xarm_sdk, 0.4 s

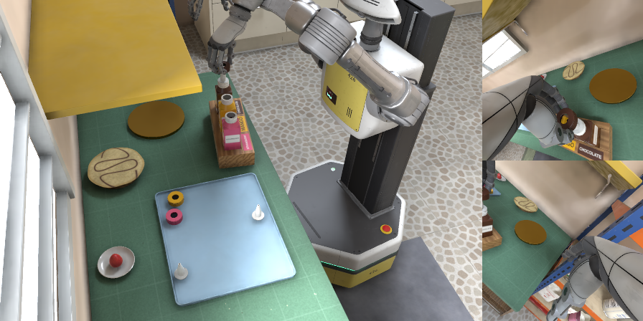R 407 -419 1064, 0 0 -100, 100 0 0, 104, tips 9 -10 133, 25 112 135, 7 113 135, -11 113 131. L 498 -134 1045, 1 0 -100, -92 -39 0, 39, tips 13 -19 134, 25 -74 136, 6 -74 136, -11 -68 131. Base. Camera 960 938 1815, -31 -63 -71, -90 44 0
right.set_servo_cartesian([406.6, -418.8, 1064.1, -179.9, 0.0, 90.0])
right.set_gripper_position(850)
right.move_thumb(8.8, -10.0, 133.1)
right.move_index(24.9, 112.3, 134.9)
right.move_middle(6.5, 112.7, 135.3)
right.move_ring(-11.4, 113.1, 131.3)
left.set_servo_cartesian([497.6, -133.8, 1044.9, -179.7, -0.1, -67.3])
left.set_gripper_position(320)
left.move_thumb(13.4, -19.0, 134.0)
left.move_index(24.8, -74.2, 135.6)
left.move_middle(6.2, -74.3, 135.7)
left.move_ring(-11.1, -68.3, 131.2)
base.move(0.0, 0.0, 0.0)

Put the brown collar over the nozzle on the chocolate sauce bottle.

right.set_servo_cartesian([406.8, -418.6, 1064.0, -179.9, 0.0, 90.0])
left.set_servo_cartesian([497.0, -133.8, 1011.4, -179.7, -0.1, -67.3])
left.set_gripper_position(195)
left.move_thumb(11.4, -23.1, 133.8)
left.move_index(24.6, -71.3, 135.0)
left.move_middle(6.2, -71.9, 134.7)
left.move_ring(-11.1, -68.6, 131.3)
base.move(-0.1, 0.2, 0.0)
